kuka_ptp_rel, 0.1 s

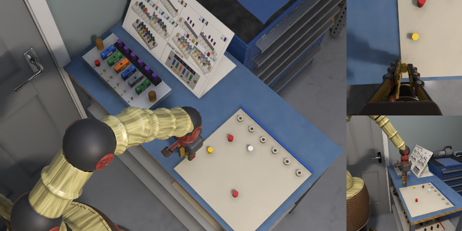R joints -4 8 34 102 0 35 -1, 521 38 70, 1 0 -100, 10 -100 0, 16. Torso joints 250. Camera 185 -400 1658, 22 33 -92, 80 -60 -3

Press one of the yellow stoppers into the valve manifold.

PTP_REL {A1 -2.37, A2 -0.43, A3 -0.52, A4 -0.09, A5 -0.03, A6 1.05, A7 2.39}
GRIP(0.1)
